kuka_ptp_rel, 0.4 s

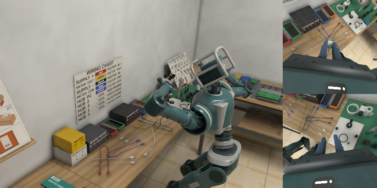R joints 116 119 -82 130 -64 82 -20, 292 -390 259, 54 39 -74, 59 -81 -1, 26. L joints 142 53 -111 139 -82 45 42, 353 65 293, 45 -54 -71, -76 -65 2, 16. Torso joints 296. Base. Camera -373 1526 1087, 46 -78 -43, -85 -53 4

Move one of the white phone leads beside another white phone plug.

R: PTP_REL {A1 -0.02, A2 0.10, A3 -0.15, A4 0.06, A5 -0.08, A6 -0.11, A7 -0.09}
L: PTP_REL {A1 2.78, A2 -13.04, A3 -4.34, A4 1.31, A5 -14.76, A6 11.79, A7 40.40}
L: GRIP(0.0)
SET_torso({t1 0.8})
